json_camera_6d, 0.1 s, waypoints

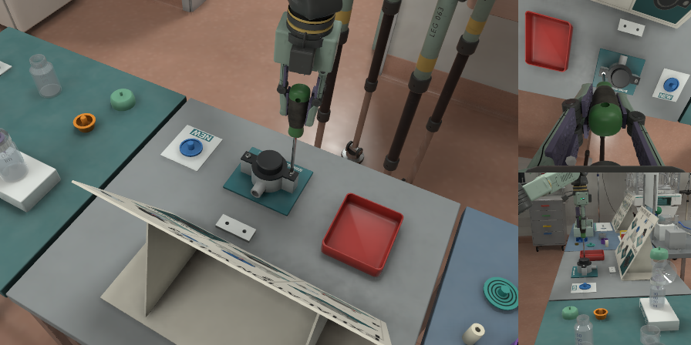R 63 -106 755, -4 64 77, -97 -22 14, 31. Camera 734, 2 -63 -77
{"arm": {"position": [0.063, -0.106, 0.755], "rotation": [-0.253, 0.736, -0.628, -0.967, -0.216, 0.136], "gripper": 0.031}}

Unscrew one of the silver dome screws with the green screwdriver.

{"arm": {"position": [0.063, -0.107, 0.753], "rotation": [-0.255, 0.735, -0.628, -0.966, -0.217, 0.139], "gripper": 0.021}}
